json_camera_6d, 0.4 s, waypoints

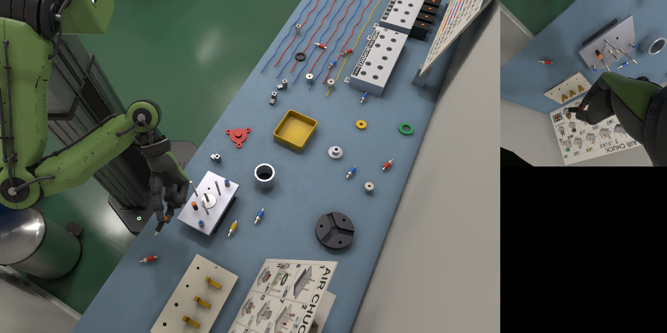R -187 109 783, 1 95 -31, 45 28 85, 0, tips 17 36 124, 17 57 125, 7 45 63, -10 43 56. Base. Camera 933, -5 -48 -88
{"arm": {"position": [-0.187, 0.109, 0.783], "rotation": [-0.892, 0.146, 0.429, 0.453, 0.276, 0.848], "gripper": 0.000, "thumb": [0.017, 0.036, 0.124], "index": [0.017, 0.057, 0.125], "middle": [0.007, 0.045, 0.063], "ring": [-0.010, 0.043, 0.056]}, "base": [0.000, 0.000, 0.000]}

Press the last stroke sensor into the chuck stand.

{"arm": {"position": [-0.182, 0.100, 0.792], "rotation": [-0.816, 0.090, 0.571, 0.575, 0.231, 0.785], "gripper": 0.000, "thumb": [0.018, 0.053, 0.118], "index": [0.019, 0.040, 0.119], "middle": [0.007, 0.045, 0.063], "ring": [-0.010, 0.042, 0.057]}, "base": [0.000, 0.000, 0.000]}
